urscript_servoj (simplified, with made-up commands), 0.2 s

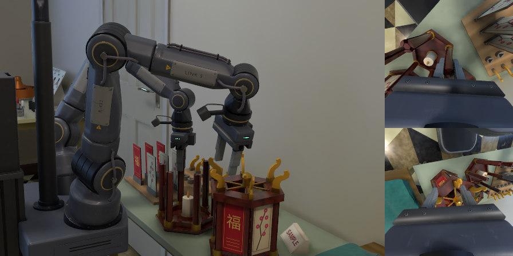R joints -18 -1 -51 93 -3 86 -32, 322 -408 292, 1 29 -96, 1 96 29, 56. L joints -36 37 2 99 -20 58 9, 399 -20 165, 0 0 -100, 65 76 0, 21. Torso joints 447. Base. Camera -312 -1381 642, 47 85 -22, 88 -48 2
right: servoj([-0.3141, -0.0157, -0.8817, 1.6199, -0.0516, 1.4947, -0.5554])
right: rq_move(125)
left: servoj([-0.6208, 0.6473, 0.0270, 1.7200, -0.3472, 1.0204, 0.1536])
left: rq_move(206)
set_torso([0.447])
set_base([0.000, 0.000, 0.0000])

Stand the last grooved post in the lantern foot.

left: servoj([-0.6174, 0.6612, 0.0232, 1.7304, -0.3525, 0.9947, 0.1570])
left: rq_move(255)
set_base([0.000, 0.000, -0.0003])
